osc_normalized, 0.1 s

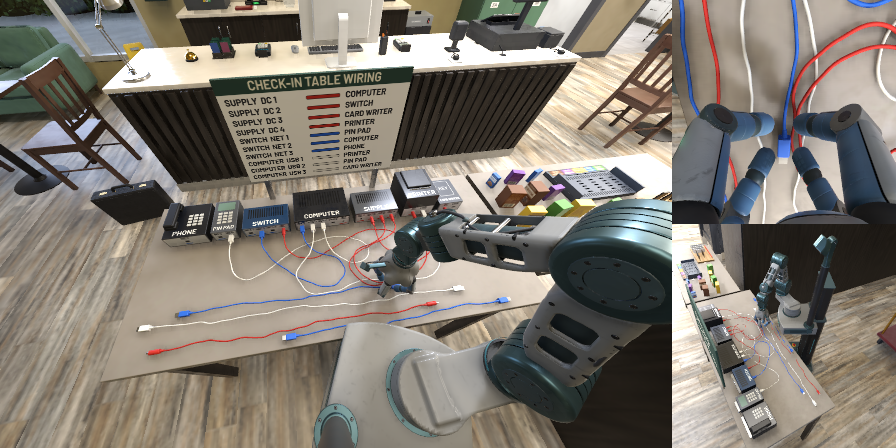R 311 95 47, -1 3 -100, 93 -37 -2, 34, tips 0 -27 157, 26 0 157, 0 26 157, -27 0 157. Base. Head 16 54. Camera 11 184 721, 57 16 -81, 28 -96 0

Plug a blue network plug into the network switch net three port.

[0.006, -0.004, -0.044, 0.014, -0.006, -0.024, 0.72, 0.000, 0.027, -0.021, -0.054, 0.000, -0.028, 0.000, -0.054, -0.028, 0.053, 0.000, -0.028, 0.000, 0.000, 0.000, 0.000, 0.000]
